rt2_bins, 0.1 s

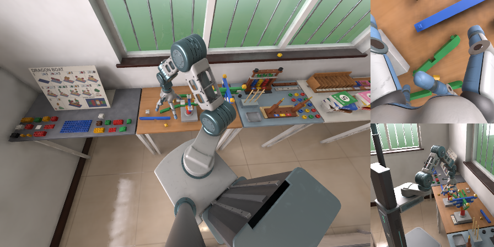R 509 -117 793, 0 0 -100, 97 -23 0, 84, tips 0 -126 136, 101 0 154, 0 -23 98, -101 0 154. Base. Head -36 61. Camera -7 125 1530, 39 -29 -88, -59 -80 0

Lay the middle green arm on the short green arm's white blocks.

0 128 128 125 128 128 128 122 128 128 128 128 128 128 128 128 128 128 128 128 128 128 128 128 128
